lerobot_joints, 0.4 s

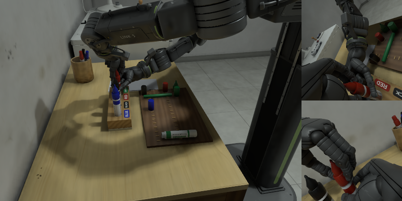R joints 19 16 -48 86 -36 -26 142, 571 19 828, 47 82 -33, 87 -50 1, 2, tips 14 28 104, 14 47 104, 6 38 52, -9 36 47, -19 35 43. L joints 76 17 -93 57 121 -63 -94, 570 16 870, 16 -9 -98, 46 89 -1, 18, tips 12 -25 104, 20 -58 106, 5 -53 106, -8 -34 48, -18 -34 44. Torso joints 735. Base. Camera 555 682 1195, -13 -83 -54, -99 16 -1
{"right_j1.pos": 18.5, "right_j2.pos": 16.0, "right_j3.pos": -48.5, "right_j4.pos": 86.1, "right_j5.pos": -36.3, "right_j6.pos": -25.7, "right_j7.pos": 141.6, "right_grip.pos": 3, "right_thumb_x.pos": 14.4, "right_thumb_y.pos": 27.9, "right_thumb_z.pos": 103.8, "right_index_x.pos": 13.8, "right_index_y.pos": 47.3, "right_index_z.pos": 104.3, "right_middle_x.pos": 5.5, "right_middle_y.pos": 38.2, "right_middle_z.pos": 52.2, "right_ring_x.pos": -8.6, "right_ring_y.pos": 36.1, "right_ring_z.pos": 47.1, "right_little_x.pos": -18.7, "right_little_y.pos": 35.4, "right_little_z.pos": 42.8, "left_j1.pos": 75.7, "left_j2.pos": 17.3, "left_j3.pos": -93.0, "left_j4.pos": 56.8, "left_j5.pos": 121.0, "left_j6.pos": -62.9, "left_j7.pos": -94.3, "left_grip.pos": 22, "left_thumb_x.pos": 12.3, "left_thumb_y.pos": -25.4, "left_thumb_z.pos": 104.3, "left_index_x.pos": 20.5, "left_index_y.pos": -58.1, "left_index_z.pos": 105.9, "left_middle_x.pos": 5.2, "left_middle_y.pos": -53.3, "left_middle_z.pos": 106.1, "left_ring_x.pos": -7.9, "left_ring_y.pos": -33.9, "left_ring_z.pos": 48.5, "left_little_x.pos": -18.4, "left_little_y.pos": -33.7, "left_little_z.pos": 43.7, "t1.pos": 735.1, "forward.pos": 0.0, "left.pos": 0.0, "turn_left.pos": 0.0}

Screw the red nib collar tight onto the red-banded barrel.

{"right_j1.pos": 18.5, "right_j2.pos": 16.1, "right_j3.pos": -48.4, "right_j4.pos": 86.0, "right_j5.pos": -36.3, "right_j6.pos": -25.5, "right_j7.pos": 141.7, "right_grip.pos": 0, "right_thumb_x.pos": 14.8, "right_thumb_y.pos": 36.9, "right_thumb_z.pos": 101.6, "right_index_x.pos": 14.3, "right_index_y.pos": 40.8, "right_index_z.pos": 102.3, "right_middle_x.pos": 5.5, "right_middle_y.pos": 37.8, "right_middle_z.pos": 52.7, "right_ring_x.pos": -8.7, "right_ring_y.pos": 36.1, "right_ring_z.pos": 46.9, "right_little_x.pos": -18.5, "right_little_y.pos": 35.5, "right_little_z.pos": 42.8, "left_j1.pos": 88.1, "left_j2.pos": 23.8, "left_j3.pos": -115.2, "left_j4.pos": 80.0, "left_j5.pos": 103.0, "left_j6.pos": -26.6, "left_j7.pos": -18.7, "left_grip.pos": 30, "left_thumb_x.pos": 12.4, "left_thumb_y.pos": -22.2, "left_thumb_z.pos": 104.1, "left_index_x.pos": 20.5, "left_index_y.pos": -60.5, "left_index_z.pos": 105.8, "left_middle_x.pos": 5.2, "left_middle_y.pos": -56.4, "left_middle_z.pos": 104.7, "left_ring_x.pos": -8.0, "left_ring_y.pos": -34.7, "left_ring_z.pos": 47.8, "left_little_x.pos": -18.2, "left_little_y.pos": -33.7, "left_little_z.pos": 43.8, "t1.pos": 735.4, "forward.pos": 0.0, "left.pos": 0.0, "turn_left.pos": 0.0}
